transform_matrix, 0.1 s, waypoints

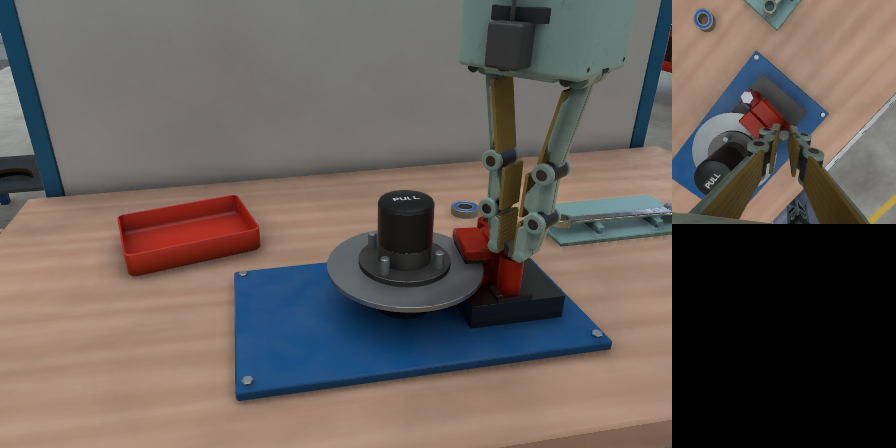R 609 -560 112, 0 0 -100, -84 -54 0, 15. Camera 144 -305 372, 89 -14 -44, -16 -99 -3
matrix: 0.536 -0.844 -0.001 0.609 -0.844 -0.536 0.003 -0.560 -0.003 -0.001 -1.000 0.112; gripper: 0.015

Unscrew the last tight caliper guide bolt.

matrix: 0.536 -0.844 -0.001 0.609 -0.844 -0.536 0.004 -0.560 -0.004 -0.001 -1.000 0.112; gripper: 0.028
